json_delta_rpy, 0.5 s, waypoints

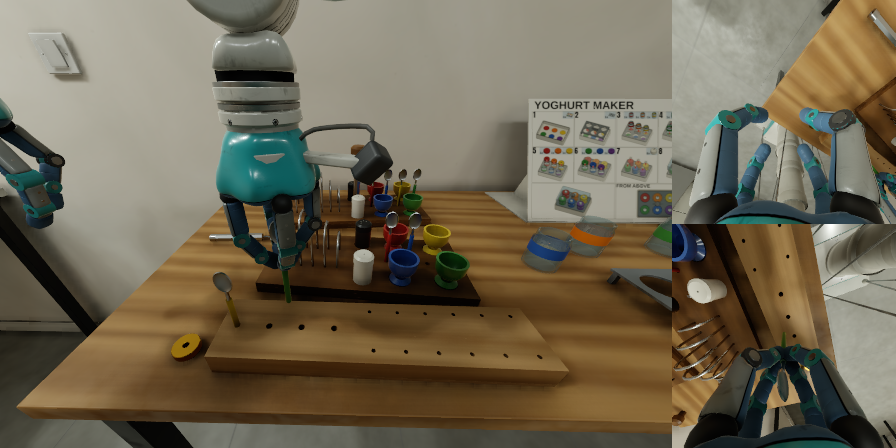R 360 56 132, 1 0 -100, -41 91 0, 1, tips 0 -7 123, 7 0 123, 0 7 123, -8 0 123. L 364 315 180, 1 -1 -100, 99 -15 1, 49, tips 0 31 123, 31 0 123, 0 -31 123, -32 0 123. Base. Head 0 30. Camera 167 0 283, 87 0 -50, 0 -100 0

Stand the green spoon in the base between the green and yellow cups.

{"right": {"position": {"x": 78.9, "y": -172.6, "z": 31.1}, "rotation": {"roll": -0.2, "pitch": 0.2, "yaw": -2.4}, "grip": 0.00, "thumb": {"thumb_x": 0.0, "thumb_y": 10.4, "thumb_z": -5.6}, "index": {"index_x": -13.9, "index_y": 0.0, "index_z": -8.5}, "middle": {"middle_x": 0.0, "middle_y": -14.9, "middle_z": -8.9}, "ring": {"ring_x": 15.5, "ring_y": 0.0, "ring_z": -9.4}}, "left": {"position": {"x": 0.2, "y": -0.5, "z": 0.2}, "thumb": {"thumb_x": 0.0, "thumb_y": -0.7, "thumb_z": -0.7}, "index": {"index_x": -0.3, "index_y": 0.0, "index_z": 0.4}, "middle": {"middle_x": 0.0, "middle_y": 0.5, "middle_z": -0.4}, "ring": {"ring_x": -0.1, "ring_y": 0.0, "ring_z": -0.1}}}
